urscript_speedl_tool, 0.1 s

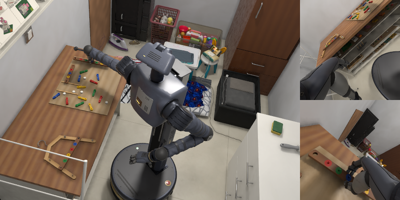R -286 1575 1763, -1 100 0, 16 0 99, 21, tips 15 28 124, 23 65 125, 6 64 125, -10 40 62, -21 40 55. L 128 1587 898, 0 100 0, 94 0 -35, 96, tips 15 12 123, 21 -106 124, 4 -106 125, -13 -107 122, -28 -104 102. Base. Camera 1622, 8 74 66, 99 -11 0

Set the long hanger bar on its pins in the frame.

speedl(in_tool([-0.024, -0.186, -0.070, -0.03, -0.08, -1.06]), a=5) # right
rq_move(237) # right
set_thumb([0.000, 0.000, 0.000]) # right
set_index([0.000, 0.000, 0.000]) # right
set_middle([0.000, 0.000, 0.000]) # right
set_ring([0.001, 0.000, -0.018]) # right
set_little([-0.004, -0.002, -0.015]) # right
speedl(in_tool([0.000, 0.000, 0.000, 0.00, 0.00, 0.00]), a=5) # left
rq_move(0) # left
set_thumb([0.000, 0.000, 0.000]) # left
set_index([0.000, 0.000, 0.000]) # left
set_middle([0.000, 0.000, 0.000]) # left
set_ring([0.000, 0.000, 0.000]) # left
set_little([0.000, 0.000, 0.000]) # left
set_base([0.000, 0.000, 0.00])
